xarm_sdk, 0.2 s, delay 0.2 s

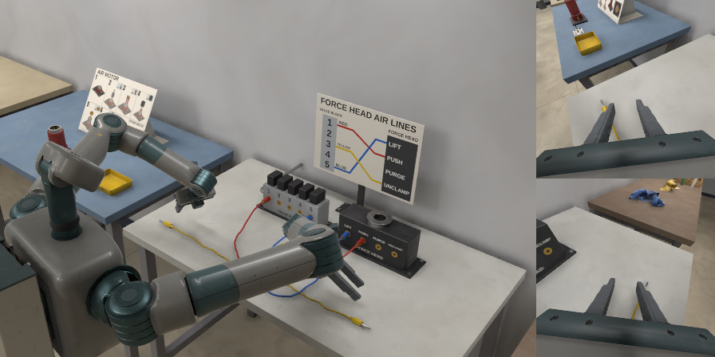R 751 -313 82, 37 -61 -70, -86 -51 -1, 49. L 647 388 80, 17 66 -73, 97 -24 0, 49. Base. Camera -395 -1153 1273, 59 63 -51, 73 -68 1
right.set_servo_cartesian([750.5, -313.1, 81.8, -179.0, -45.7, -60.1])
right.set_gripper_position(326)
left.set_servo_cartesian([647.4, 387.8, 80.0, 179.6, -42.9, 76.3])
left.set_gripper_position(326)
base.move(0.0, 0.0, 0.0)

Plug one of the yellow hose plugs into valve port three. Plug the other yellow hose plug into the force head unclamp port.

right.set_servo_cartesian([710.3, -346.1, 65.9, -179.6, -44.9, -74.6])
left.set_servo_cartesian([594.2, 418.1, 64.0, 180.0, -42.7, 91.3])
base.move(0.0, 0.1, 0.0)
